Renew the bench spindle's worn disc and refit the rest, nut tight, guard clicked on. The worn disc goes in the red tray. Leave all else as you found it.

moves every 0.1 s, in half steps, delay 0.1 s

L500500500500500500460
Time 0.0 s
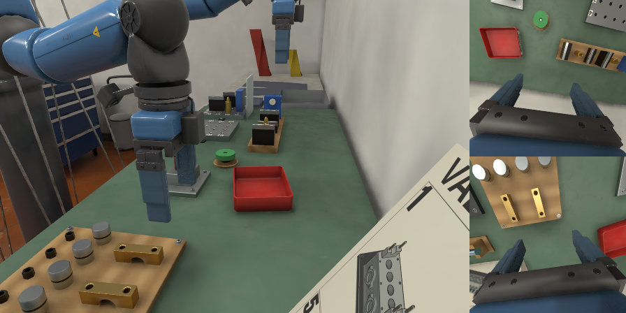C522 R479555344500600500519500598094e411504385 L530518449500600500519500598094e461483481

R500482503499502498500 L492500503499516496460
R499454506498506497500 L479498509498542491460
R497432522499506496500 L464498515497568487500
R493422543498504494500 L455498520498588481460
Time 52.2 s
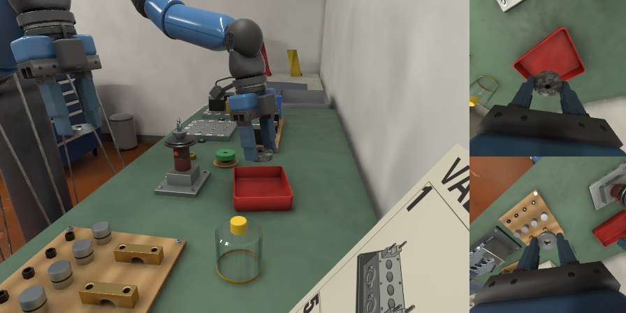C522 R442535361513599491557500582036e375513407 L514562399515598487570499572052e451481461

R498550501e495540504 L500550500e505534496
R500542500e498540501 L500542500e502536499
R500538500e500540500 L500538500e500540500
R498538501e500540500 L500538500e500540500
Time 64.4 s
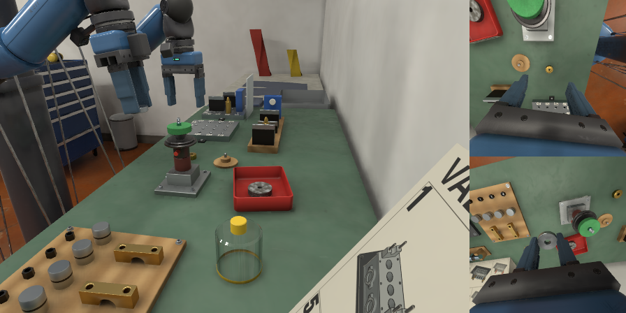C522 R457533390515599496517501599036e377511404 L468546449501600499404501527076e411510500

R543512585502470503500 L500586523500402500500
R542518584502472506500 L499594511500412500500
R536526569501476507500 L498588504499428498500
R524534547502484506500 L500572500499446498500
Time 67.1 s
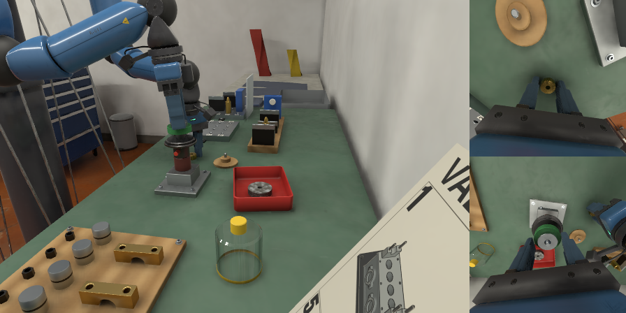C522 R470547413510600501489500599060e388511404 L468584454500600500421500439029e407511504

R500498500500498500527
hold
hold
R500486500 L500494500
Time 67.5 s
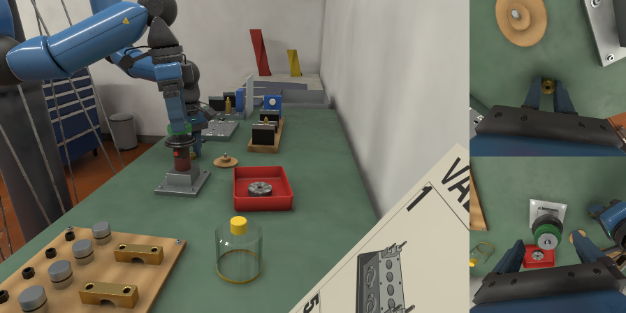C522 R470547413510600501488500599094e388511404 L468584454500600500421500439027e407511504

R500464500 L499488498
R504458489499504498500 L499470498
R514470472499510498500 L500446500
R524484449500518500500 L500424500
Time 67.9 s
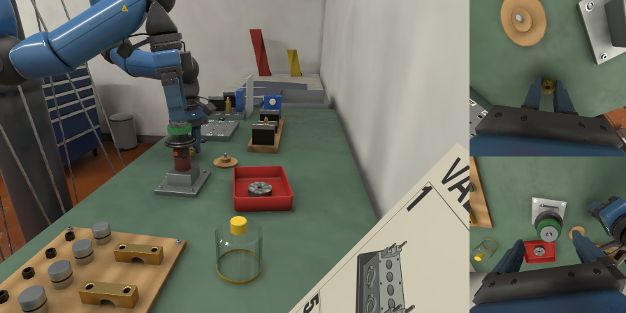C522 R470541412510599501490500600094e389511404 L468579453500600500421500439027e407511504

R535492427500524500500 L498408501
R539494414500526500500 L499400496500502500500
R540496411499524498500 L501400484
R541498412499524498500 L501408466501506502500
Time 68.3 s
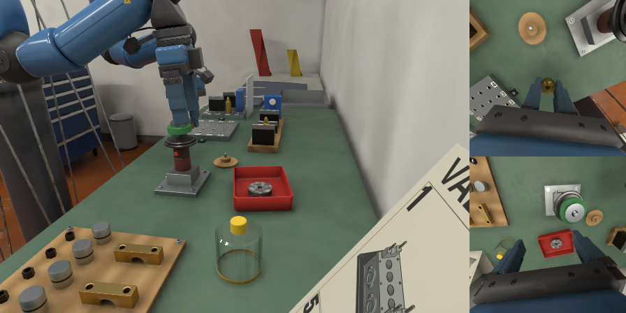C522 R478539395510599499508500600094e397510402 L468559453501600499420500440027e406511505

R543498411499524498500 L501418443501514502500
R541500410499522498500 L503438422500518500500
R541502410499520498500 L503462406500518500500
R543504411499518498500 L503480399500518500500
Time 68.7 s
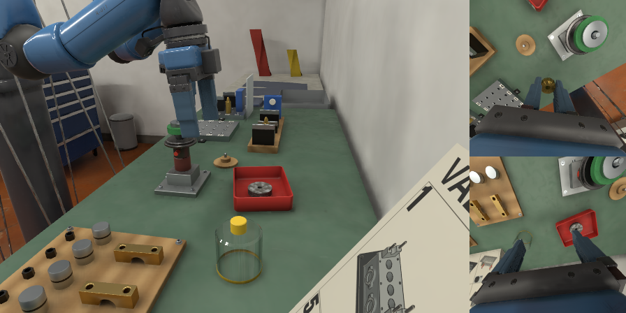C522 R487539375511599497525500597094e407507397 L468543439500600500414500448027e414509496

R541508412498518497500 L503492396500518500500
R539516414498516497500 L503498406500516500500
R539526417498514497500 L504498426498512501500
R535540425498512497500 L502498453497506500500
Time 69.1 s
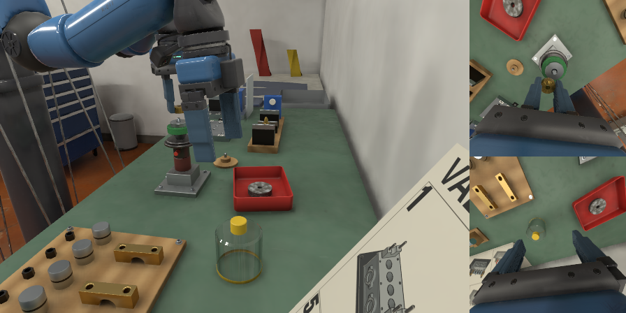C522 R496542356512599495538500593094e416503389 L469541417500600501408500460027e422504481

R529556437498510497500 L500500480
R521562456498508497500
R511558479
R505542494 L500498503
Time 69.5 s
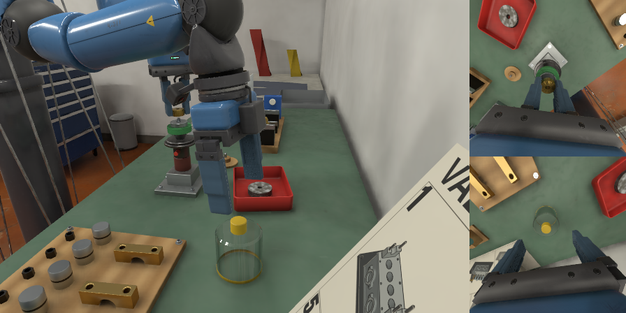C522 R502554343513599494544500590094e423498383 L469541413500600500408500461027e424502477

R500518500
hold
hold
R500500500
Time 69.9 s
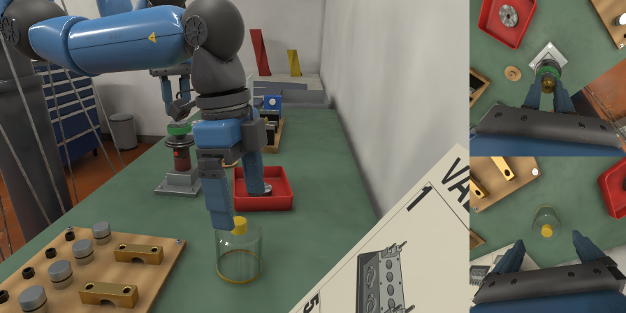C522 R502558343513599493544500590094e423498382 L469541413500600500408500461027e424502477

hold
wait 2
R498528501 L498506501
R498556501 L498514501500502500500
R498572501 L500514500
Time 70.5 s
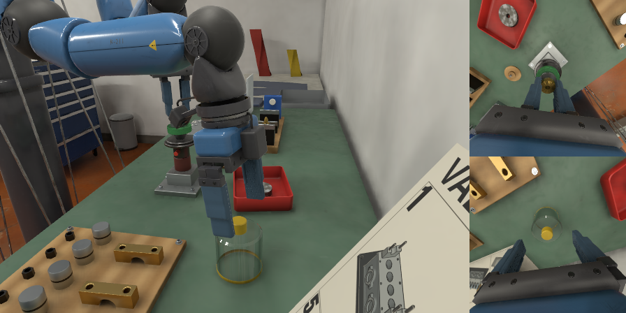C522 R502563343513599493544500590094e423498382 L469542413500600500408500461027e424502477

R500578500 L500510500500500500500
R500572500
R500556500 L500504500
R500530500
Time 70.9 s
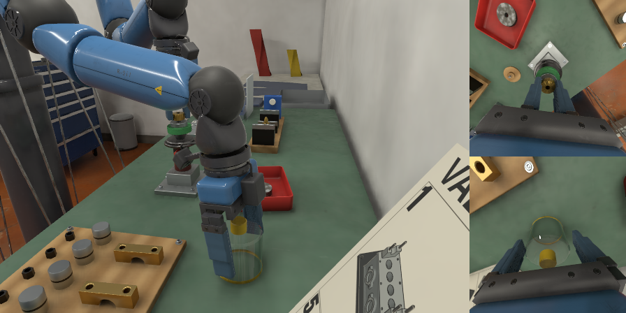C522 R502579343513599493544500590094e426496381 L469544413500600500408500462027e424502477

hold
hold
R500500500502502499465
hold
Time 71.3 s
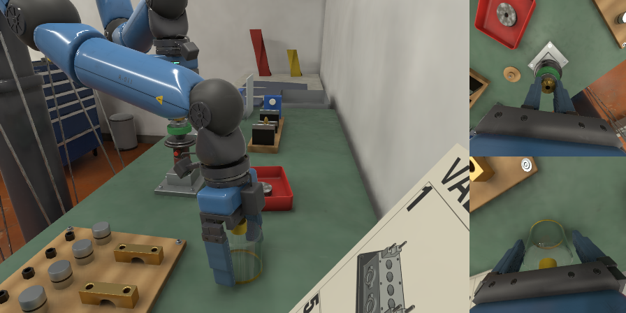C522 R502581343513599493544500590094e427495380 L469544413500600500408500462027e424502477

R502500499500500500500
hold
hold
hold
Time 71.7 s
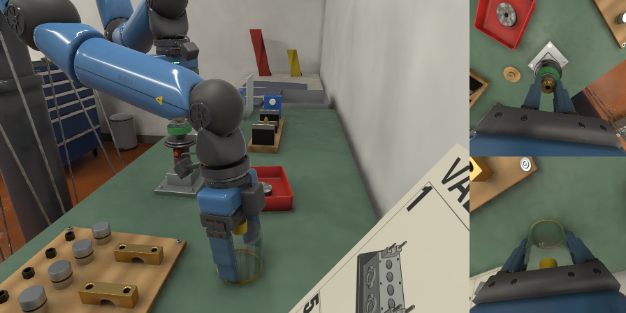C522 R502581343514599493545500589072e428494380 L469544413500600500408500462027e424502477

R500498500
R500492500
R500482500
R499458498
R496434501 L500504500500508500500
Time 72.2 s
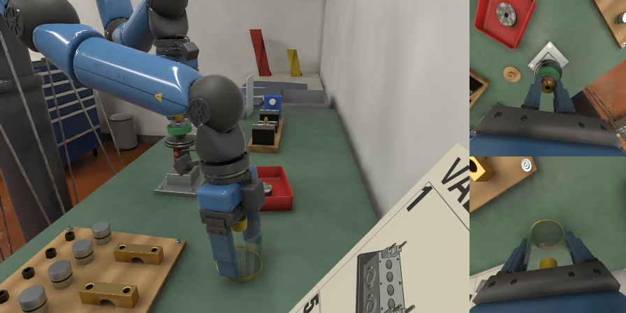C522 R502579343514599493545500589071e427495380 L469544413500600500408500462027e424502477

R485416504 L500504500500546500500
R473406508 L500504500500588500500
R457408513500502500500 L500504500500606500500
R442418517501504502500 L500504500500608500500
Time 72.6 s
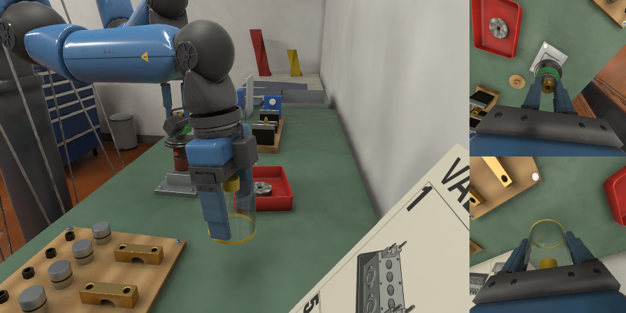C522 R499561344514599493545500589071e420500384 L469544414500600500400500495027e424502477

R428434521501504502500 L500504500500608500500
R416448525501504502500 L500502500500610500500
R406464530501504502500 L500502500500610500500
R401478532501506502500 L500502500500610500500
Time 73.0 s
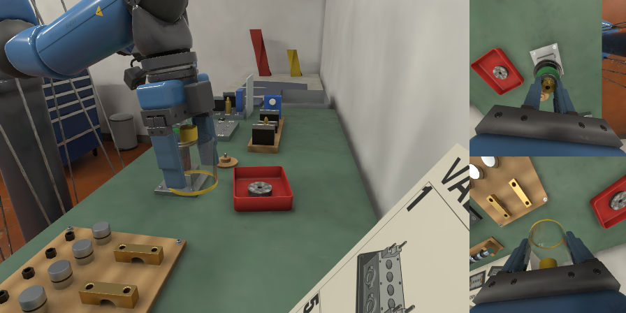C522 R484546348514599493547500588071e407506389 L469544413500600500429500570027e424502477

R398490531501506502500 L500502500500610500500
R398498531500506503500 L500502500502608499500
R399502530500508503500 L500502500502608499500
R401502529500510500500 L500502500500608500500
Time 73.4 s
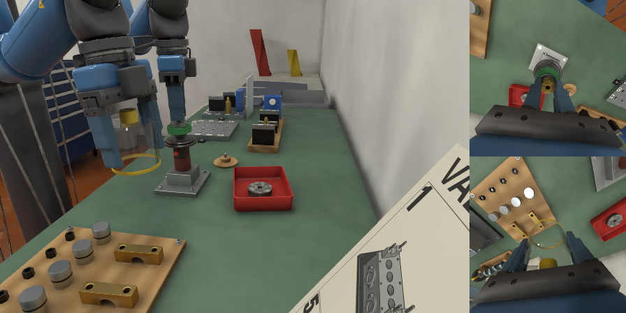C522 R461542355513599492551500586071e389511398 L469544413500600500505500600027e424502477

R416502525500508500500 L500502500500608500500
R438500521501506502500 L500502500500608500500
R467500510 L500502500503610500500
L500502500502610499500
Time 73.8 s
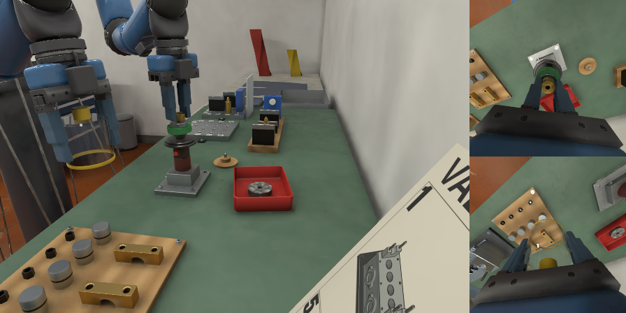C522 R443542361513599492556499583071e373511408 L469544413500600500577500563027e424502477

L500502500500608500500
R500500500 L500500500500608500500
L500500500500608500500
L500500500500608500500
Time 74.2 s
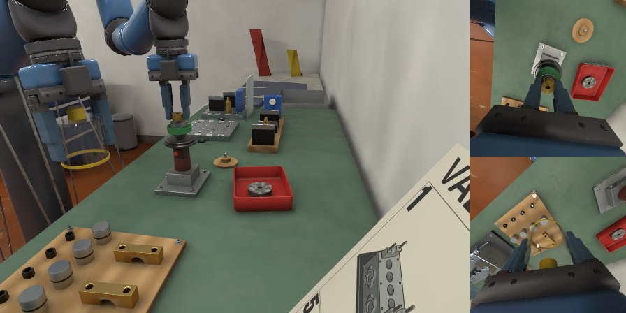C522 R442543361513599492556500583071e372511409 L469544413500600500599500485027e424502477

L500500500500608500500
L500500500502608499500
L500500500500608500500
L500500500500610500500
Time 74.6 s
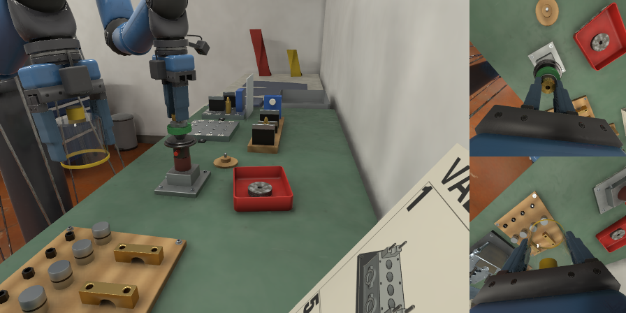C522 R442543361513599492556500583071e372511409 L469544413500600500556500417027e424502477

L500500500500608500500
L500500500500608500500
L500500500500608500500
L500500500500600500500
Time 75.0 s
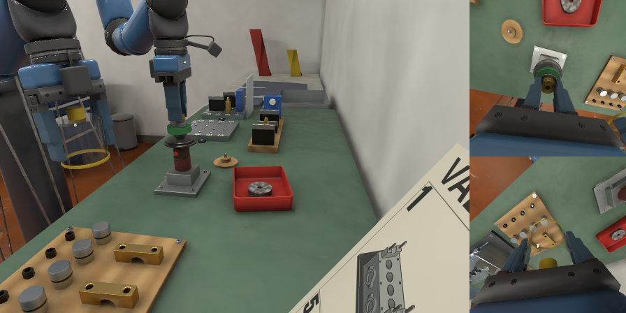C522 R442543361513599492556500583071e372511409 L469544413500600500476500403027e424502477

L500498500500562500500
L500498500500522500500
hold
hold
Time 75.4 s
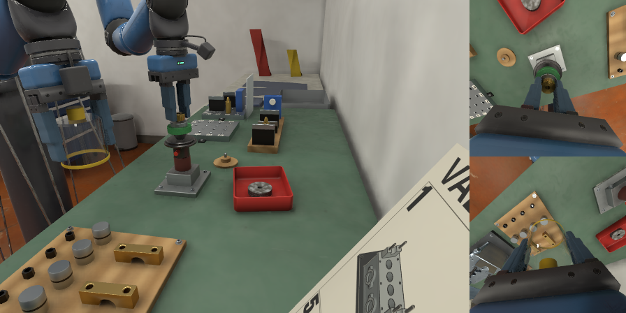C522 R442543361513599492556500583071e372511409 L469544413500600500433500426027e424502477

L500500500500500500514
L500500500500500500508
R500500500
hold
hold
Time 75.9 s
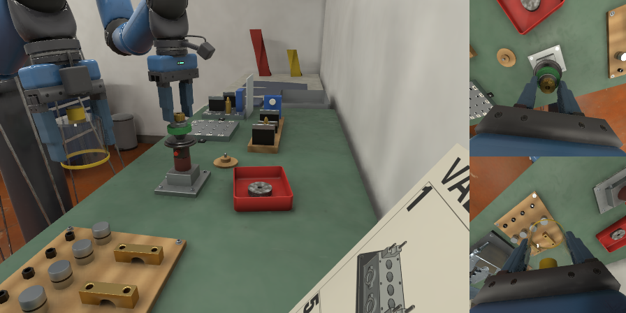C522 R442543361513599492556500583071e372511409 L469544413500600500433500426041e424502477

hold
L500498500500492500500
L500498500500450500500
L500500500500406500500
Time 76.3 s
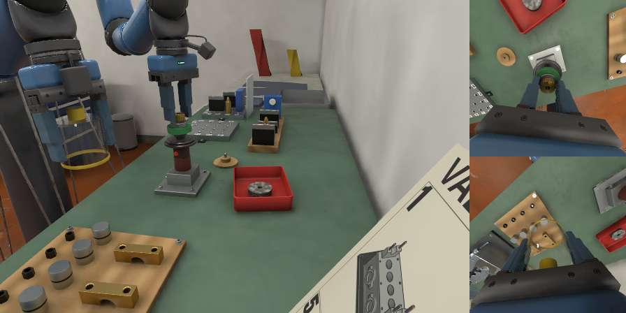C522 R442543361513599492556500583071e372511409 L469544413500600500439500421035e424502477

L500500500500388500500
L500500500500384500500
L500500500500382500500
L498500501500382500500
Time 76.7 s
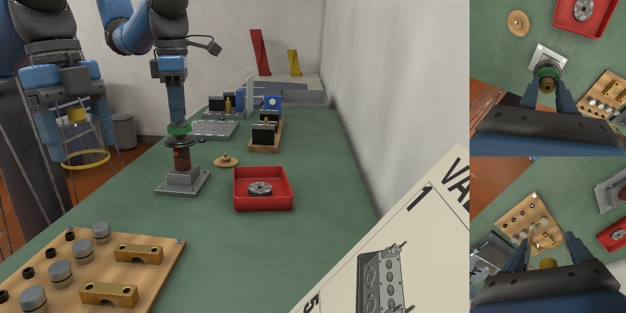C522 R442543361513599492556500583071e372511409 L469544413500600500520500402035e424502477

L498500501500384500500
L500498500500384500500
L500498500500384500500
L500500500500384500500
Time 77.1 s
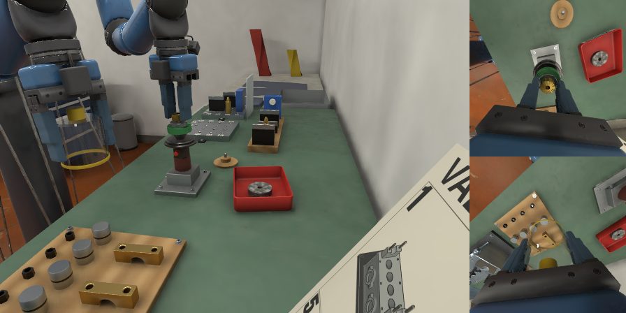C522 R442543361513599492556500583071e372511409 L469544413500600500589500455035e424502477

L500500500500384500500
L500500500500384500500
L500500500500382500500
L498500501500382500500
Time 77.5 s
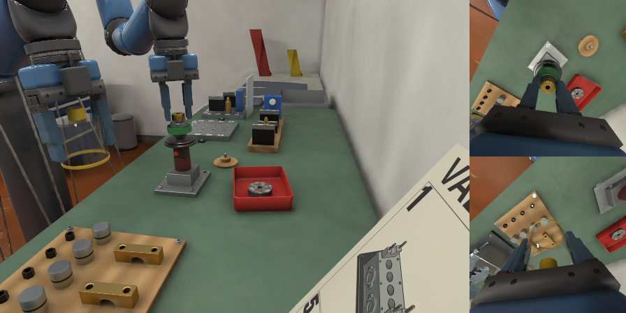C522 R442543361513599492556500583071e372511409 L469544413500600500591500541035e424502477

L498498501500384500500
L500498500500384500500
L500500500500384500500
L500500500499384498500
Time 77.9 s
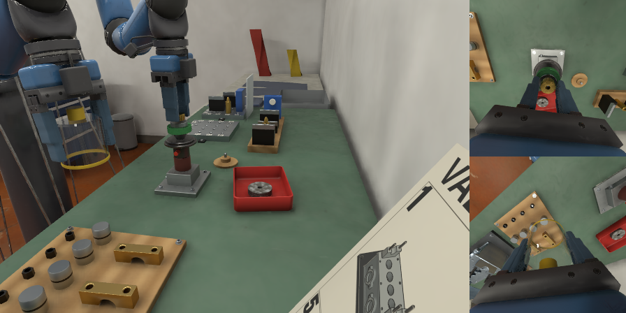C522 R442543361513599492556500583071e372511409 L469544413500600501524499597035e424502477

L500500500499384498500
L500500500500382500500
L501500502498382501500
L500498500499392498500
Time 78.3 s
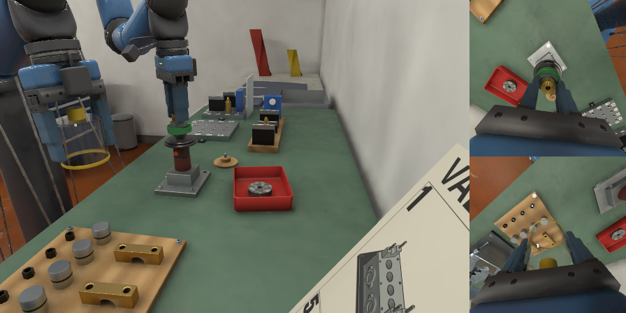C522 R442543361513599492556500583071e372511409 L469544413500600501439500579035e424502477

L498498501500434500500
L498500501500478500500
L500500500
hold
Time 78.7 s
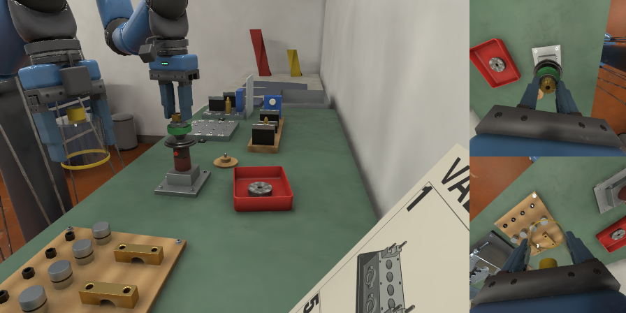C522 R442543361513599492556500583071e372511409 L469544413500600500412500548035e424502477

L500500500500500500481
hold
hold
hold
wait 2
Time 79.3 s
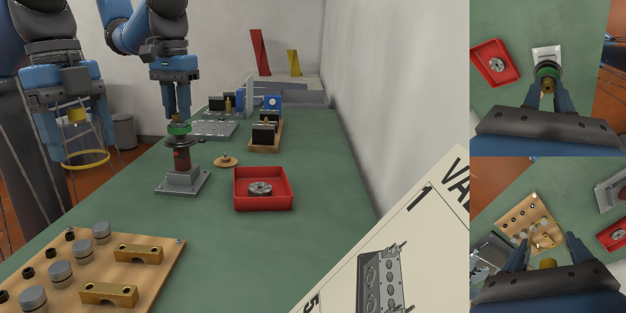C522 R442543361513599492556500583071e372511409 L469544413500600500413500548027e424502477

L500498500500508500500
L500498500500550500500
L500498500500594500500
L500498500500612500500
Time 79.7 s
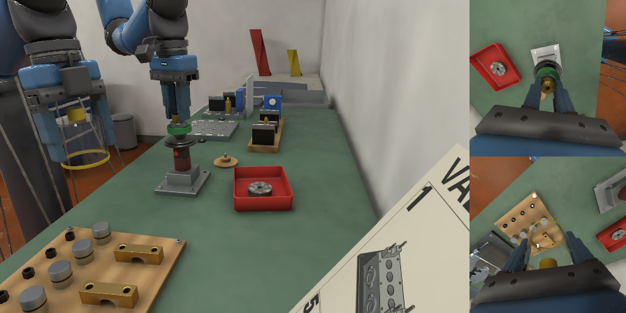C522 R442543361513599492556500583071e372511409 L469544413500600500422500562027e424502477

L500498500500616500500
L500498500500618500500
L500498500500618500500
L500498500500616500500
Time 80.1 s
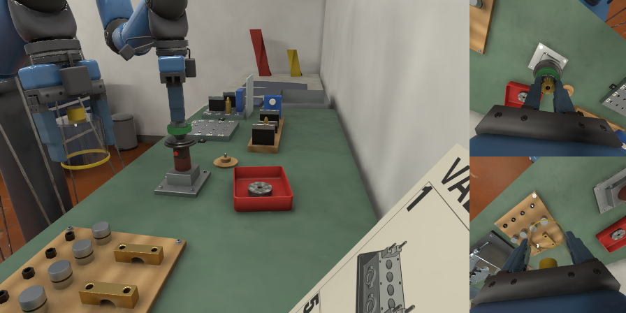C522 R442543361513599492556500583071e372511409 L469544413500600500498500600027e424502477

L500498500500616500500
L500498500500618500500
L500498500500618500500
L500498500500616500500
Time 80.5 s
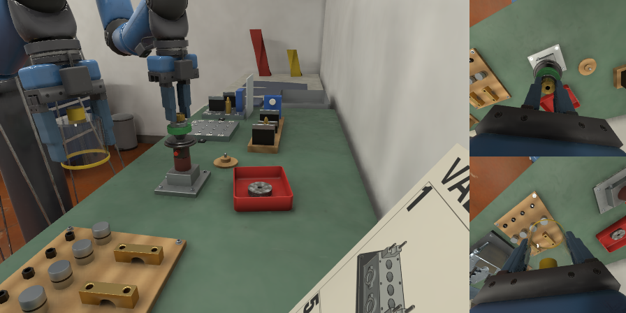C522 R442543361513599492556500583071e372511409 L469544413500600500577500563027e424502477

L500498500502616499500
L500498500502616499500
L500498500500616500500
L500498500500618500500
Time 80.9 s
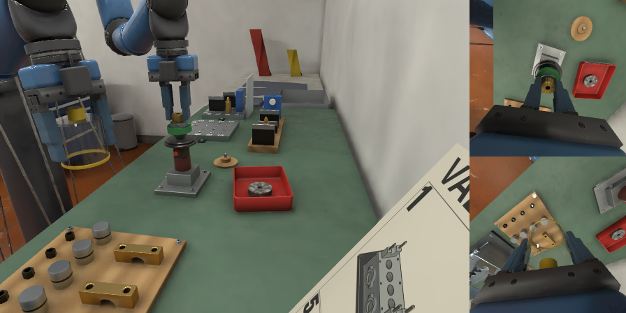C522 R442543361513599492556500583071e372511409 L469544413500600500598500479027e424502477

L500498500500618500500
L500498500500616500500
L500498500500616500500
L500498500500616500500
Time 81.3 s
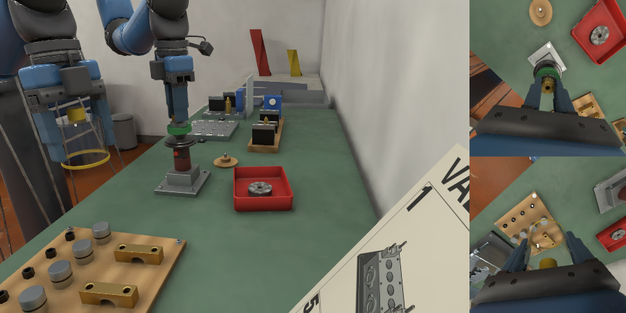C522 R442543361513599492556500583071e372511409 L469544413500600500545500411027e424502477

L500498500500616500500
L500498500500618500500
L500498500500610500500
L500498500500566500500
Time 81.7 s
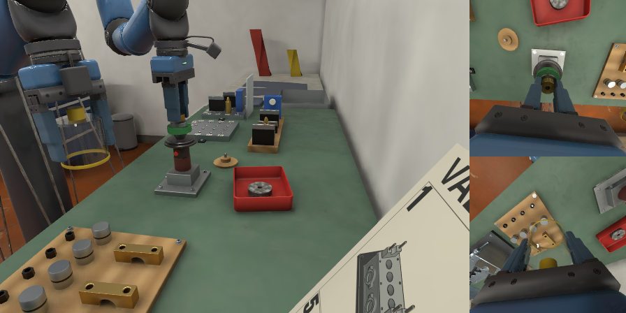C522 R442543361513599492556500583071e372511409 L469544413500600500458500409027e424502477

L500498500500522500500
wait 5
L500496500
hold
hold
L500496500500500500515
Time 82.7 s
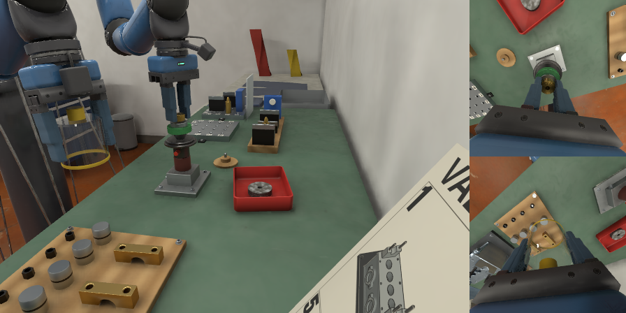C522 R442543361513599492556500583071e372511409 L469544413499600500433500426027e424502477

L500496500500500500509
hold
hold
hold
hold
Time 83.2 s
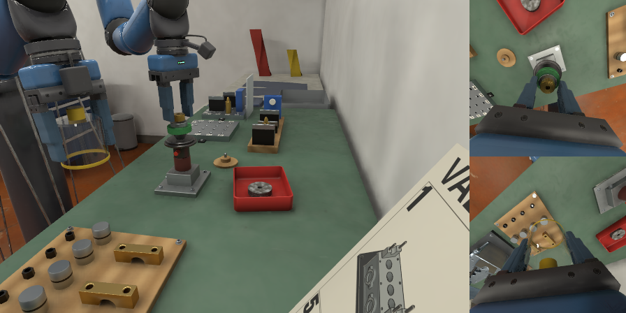C522 R442543361513599492556500583071e372511409 L469544413500600500433500426036e424502477

L498500501500474500500
L498500501500426500500
L500500500500394500500
L500500500500384500500
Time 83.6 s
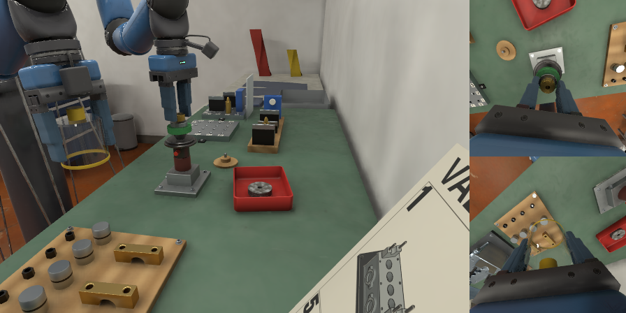C522 R442543361513599492556500583071e372511409 L469544413500600500455500411036e424502477

L500500500502382499500
L500500500502384499500
L500498500500384500500
L498498501500384500500
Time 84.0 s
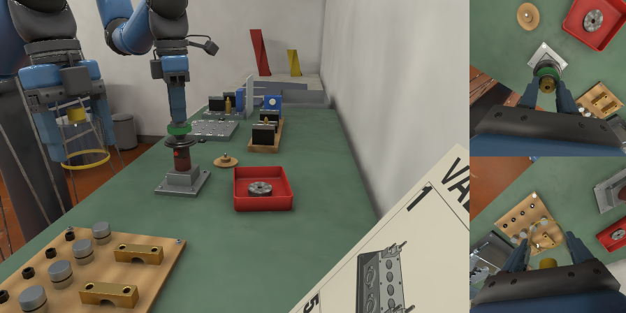C522 R442543361513599492556500583071e372511409 L469544413500600500541500409036e424502477

L498500501500384500500
L500500500500384500500
L500500500500382500500
L500500500500382500500
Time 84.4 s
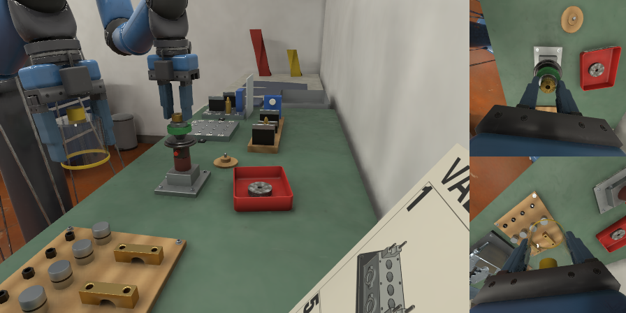C522 R442543361513599492556500583071e372511409 L469544413500600500597500475036e424502477

L500500500500384500500
L500498500500384500500
L500498500500384500500
L500500500499384498500
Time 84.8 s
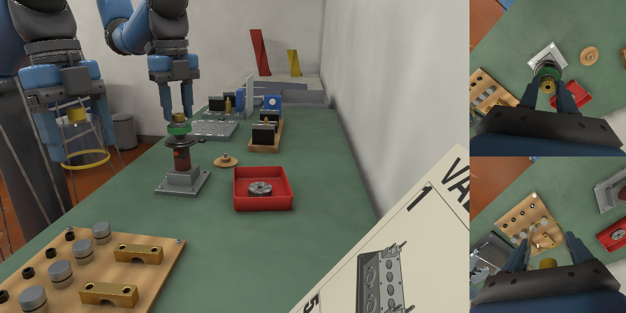C522 R442543361513599492556500583071e372511409 L469544413500600500580500561036e424502477

L498500501499382498500
L498500501500382500500
L500498500500384500500
L500498500500384500500
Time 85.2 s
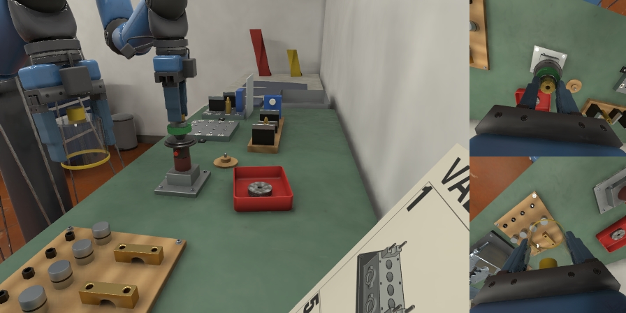C522 R442543361513599492556500583071e372511409 L469544413500600500502500600036e424502477

L500500500498384501500
L501500502500384500500
L500500503500410500500
L500500500499458498500
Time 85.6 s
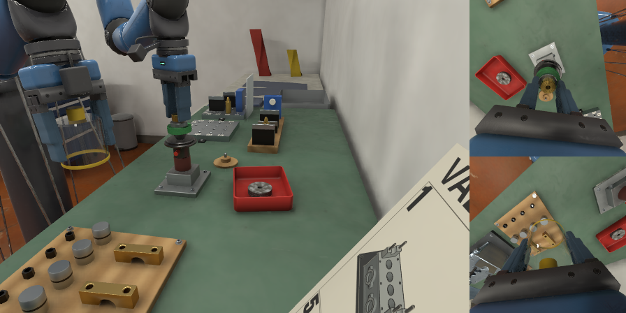C522 R442543361513599492556500583071e372511409 L469544413500600500423500564036e424502477

L500500500500490500500
hold
L500498500500500500500
hold
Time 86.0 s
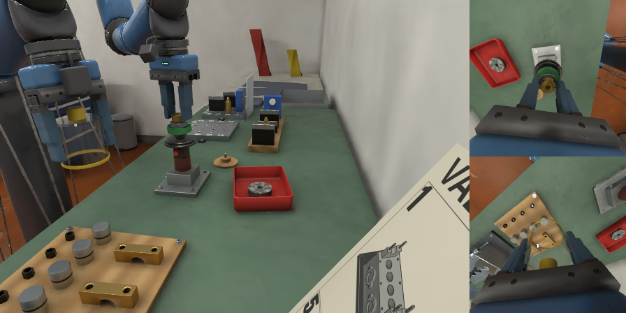C522 R442543361513599492556500583071e372511409 L469544413500600500412500548036e424502477

hold
L498500501500500500481
hold
hold
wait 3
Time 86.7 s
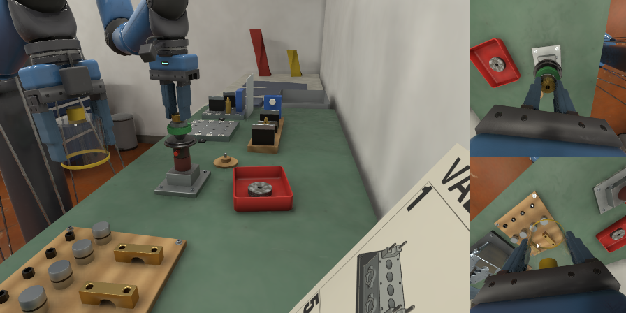C522 R442543361513599492556500583071e372511409 L469544413500600500412500548027e424502477

L500500500500528500500
L500500500500576500500
L500500500500606500500
L500502500500614500500
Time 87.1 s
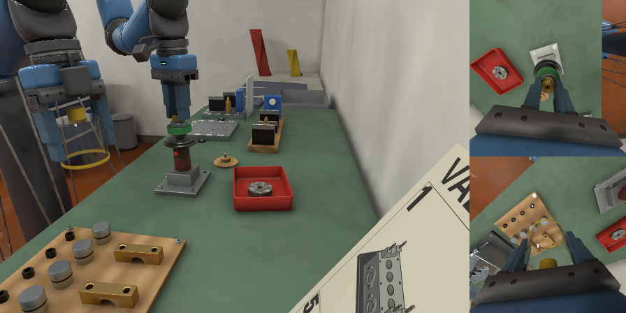C522 R442543361513599492556500583071e372511409 L469544413500600500429500570027e424502477

L500502500500616500500
L498502501500616500500
L498502501500616500500
L498502501500618500500
